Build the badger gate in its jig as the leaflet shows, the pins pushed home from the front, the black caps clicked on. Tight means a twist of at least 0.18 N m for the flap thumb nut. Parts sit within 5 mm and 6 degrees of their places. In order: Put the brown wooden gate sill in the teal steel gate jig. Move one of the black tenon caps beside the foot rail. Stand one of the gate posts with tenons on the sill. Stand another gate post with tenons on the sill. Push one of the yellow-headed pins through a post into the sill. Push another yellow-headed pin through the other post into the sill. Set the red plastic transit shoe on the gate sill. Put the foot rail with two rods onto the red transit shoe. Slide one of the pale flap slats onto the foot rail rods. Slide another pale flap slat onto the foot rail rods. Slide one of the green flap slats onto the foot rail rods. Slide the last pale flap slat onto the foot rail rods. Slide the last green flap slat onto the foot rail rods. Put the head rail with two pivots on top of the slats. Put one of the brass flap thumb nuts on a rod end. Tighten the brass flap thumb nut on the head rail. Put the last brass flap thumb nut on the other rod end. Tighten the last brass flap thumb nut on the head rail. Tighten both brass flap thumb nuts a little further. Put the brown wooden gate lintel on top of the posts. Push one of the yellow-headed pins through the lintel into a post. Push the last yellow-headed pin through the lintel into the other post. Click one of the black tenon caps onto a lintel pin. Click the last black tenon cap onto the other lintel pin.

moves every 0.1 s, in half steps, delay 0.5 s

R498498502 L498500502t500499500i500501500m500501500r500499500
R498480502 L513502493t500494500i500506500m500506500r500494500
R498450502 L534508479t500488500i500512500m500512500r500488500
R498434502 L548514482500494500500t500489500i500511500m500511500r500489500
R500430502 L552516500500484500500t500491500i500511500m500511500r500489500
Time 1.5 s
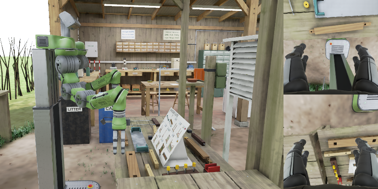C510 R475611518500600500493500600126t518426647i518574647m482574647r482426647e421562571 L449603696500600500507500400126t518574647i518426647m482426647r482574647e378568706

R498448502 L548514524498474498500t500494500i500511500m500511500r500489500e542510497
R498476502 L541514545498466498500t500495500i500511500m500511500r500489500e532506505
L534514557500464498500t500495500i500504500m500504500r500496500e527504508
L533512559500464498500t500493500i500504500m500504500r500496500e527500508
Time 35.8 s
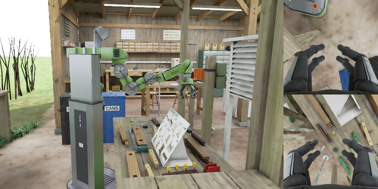C510 R591581690501597475410512541064t518460647i518539647m482539647r482461647e518546702 L389645835499600500409499541032t518524646i518476646m482476647r482524647e379608763

R503586432477478506500
R504586435477478506500
R504586435477478508500
R505588433477478508500
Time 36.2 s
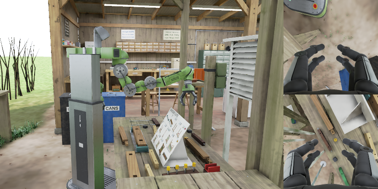C510 R592595679500593463405511530064t518460647i518539647m482539647r482461647e518556701 L389645835499600500409499541032t518524646i518476646m482476647r482524647e379608763

R505588433477478506500
R504584435478480504500
R501572444480482505500
R502556457484484504500
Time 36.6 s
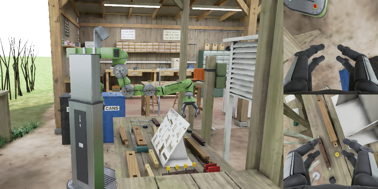C510 R593614664501586449401509512064t518460647i518539647m482539647r482461647e516570698 L389645835499600500409499541032t518524646i518476646m482476647r482524647e379608763

R501530475
R498508491
R498498499
hold
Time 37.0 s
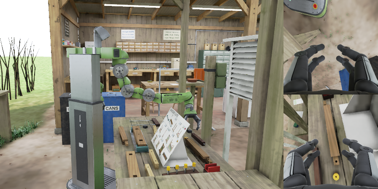C510 R595634649505577436400503496064t518460647i518539647m482539647r482461647e515580695 L389645835499600500409499541032t518524646i518476646m482476647r482524647e379608763

hold
hold
R492508500500496500500
R488520499498492499500
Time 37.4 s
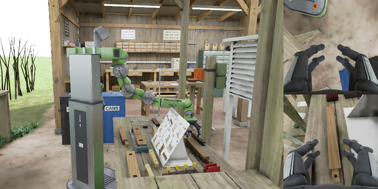C510 R595642643508572431401500489064t518460647i518539647m482539647r482461647e515583694 L389645835499600500409499541032t518524646i518476646m482476647r482524647e379608763

R486536498498492499500
R488548499500494500500
R492552500
R496546501
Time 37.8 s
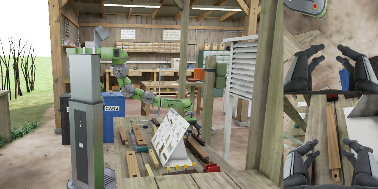C510 R595642643508572431401500488064t518460647i518539647m482539647r482461647e514583694 L389645835499600500409499541032t518524646i518476646m482476647r482524647e379608763

R498534501
R498518499
R498506499
hold
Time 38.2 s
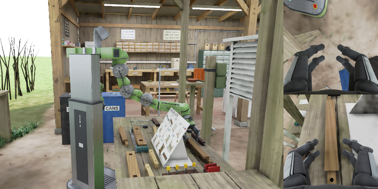C510 R593651643511572431401500483064t518460647i518539647m482539647r482461647e511588694 L389645835499600500409499541032t518524646i518476646m482476647r482524647e379608763

hold
Rt500503500i500497500m500497500r500503500
Rt500505500i500495500m500495500r500505500
Rt500505500i500495500m500495500r500505500
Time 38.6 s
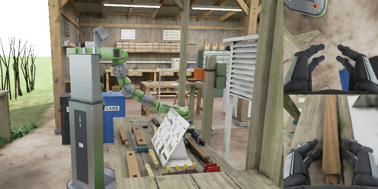C510 R593658643511572431401500483064t518460647i518539647m482539647r482461647e512589694 L389645835499600500409499541032t518524646i518476646m482476647r482524647e379608763

Rt500505500i500495500m500495500r500505500
Rt500505500i500495500m500495500r500505500
Rt500505500i500495500m500495500r500505500
Rt500505500i500495500m500495500r500505500
Rt500505500i500495500m500495500r500505500
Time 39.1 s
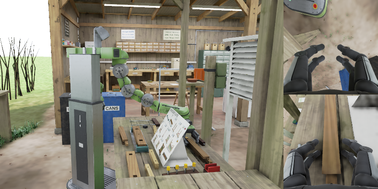C510 R593658643512572432401500483059t518462647i518537647m482537647r482463647e512589694 L389645835499600500409499541032t518524646i518476646m482476647r482524647e379608763

Rt500505500i500494500m500494500r500506500
Rt500505500i500494500m500494500r500506500
Rt500502500i500499500m500499500r500506500
Rt500519493i500473489m500473489r500527489
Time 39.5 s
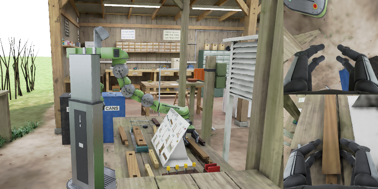C510 R593658643512572432401500483047t518469647i518532647m482532647r482468647e512589694 L389645835499600500409499541032t518524646i518476646m482476647r482524647e379608763

Rt500537481i500450470m500450470r500549470
Rt500547468i500439449m500439449r500559449
Rt500545469r500559450
R498490499r500558452
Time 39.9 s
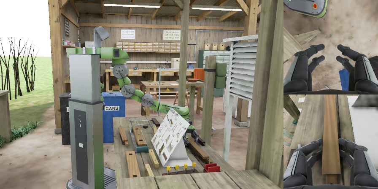C510 R593657643512572432401500483037t518474647i518527647m482527647r482474647e512589694 L389645835499600500409499541032t518524646i518476646m482476647r482524647e379608763

R498480499t500544471r500557453
R498468499
R498458499
R498446499
R498436499
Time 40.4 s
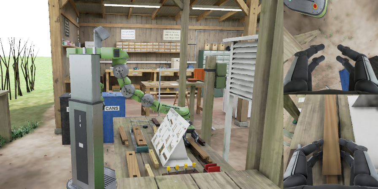C510 R593658643511572431401500483032t518478645i518526646m482526646r482477645e512589694 L389645835499600500409499541032t518524646i518476646m482476647r482524647e379608763

R498440499
R496454501
R498474501
R498488499
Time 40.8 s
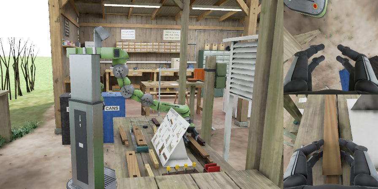C510 R593652643512573432401500483032t518478645i518526646m482526645r482477645e511588694 L389645835499600500409499541032t518524646i518476646m482476647r482524647e379608763

hold
R498496499496500499500
hold
hold
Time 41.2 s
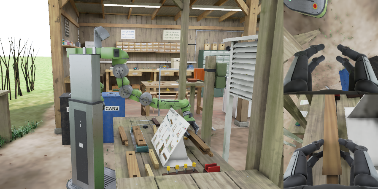C510 R593641643512573432401500483032t518478645i518526646m482526645r482477645e509586694 L389645835499600500409499541032t518524646i518476646m482476647r482524647e379608763

R486494527493492494500e471510515 L528482498501504498500t500503501i500497501m500497500r500503500e500502500
R475492559489484488500 L561464497501508496500t500509501i500491501m500491500r500509500
R464494583484478485500 L578456497500510494500t500514500i500486500m500486500r500514500
R458492596482474482500 L584452497500510492500t500512500i500487500m500487500r500513500
